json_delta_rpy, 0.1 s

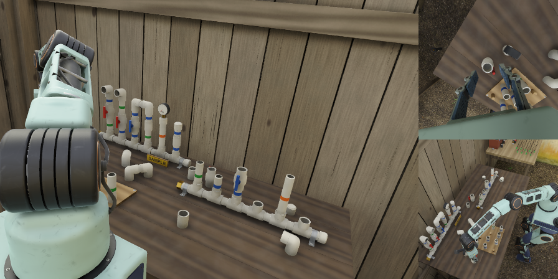R 418 562 125, -2 -1 -100, 83 -55 -1, 61. Base. Camera -177 -302 564, 85 36 -37, 43 -89 12

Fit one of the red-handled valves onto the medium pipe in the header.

{"arm": {"position": {"x": 0.1, "y": 0.6, "z": -3.6}}}
